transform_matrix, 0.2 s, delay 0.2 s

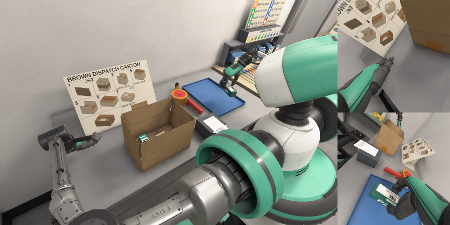R 496 -362 142, -1 -1 -100, 27 96 -1, 32, tips 15 23 124, 23 70 125, 6 70 125, -10 43 56, -22 42 51. L 461 499 83, -21 10 -97, -90 37 23, 30, tips 55 -104 74, 27 -144 97, 5 -153 102, -17 -145 97, -39 -123 85. Base. Camera -10 469 692, 59 -46 -66, -56 -82 7
right matrix: -0.964 0.265 -0.012 0.496 0.265 0.964 -0.009 -0.362 0.009 -0.012 -1.000 0.142; gripper: 0.032; thumb: 0.015 0.023 0.124; index: 0.023 0.070 0.125; middle: 0.006 0.070 0.125; ring: -0.010 0.043 0.056; little: -0.022 0.042 0.051
left matrix: -0.386 -0.898 -0.211 0.461 -0.922 0.373 0.102 0.499 -0.013 0.234 -0.972 0.083; gripper: 0.030; thumb: 0.055 -0.104 0.074; index: 0.027 -0.144 0.097; middle: 0.005 -0.153 0.102; ring: -0.017 -0.145 0.097; little: -0.039 -0.123 0.085
base: 0.000 0.000 0.000

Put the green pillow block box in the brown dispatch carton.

right matrix: -0.805 0.594 -0.004 0.486 0.594 0.805 0.001 -0.244 0.004 -0.001 -1.000 0.179; gripper: 0.018; thumb: 0.017 0.051 0.115; index: 0.022 0.056 0.121; middle: 0.005 0.057 0.120; little: -0.021 0.041 0.051
left thumb: 0.055 -0.103 0.075; index: 0.027 -0.143 0.097; little: -0.040 -0.123 0.085
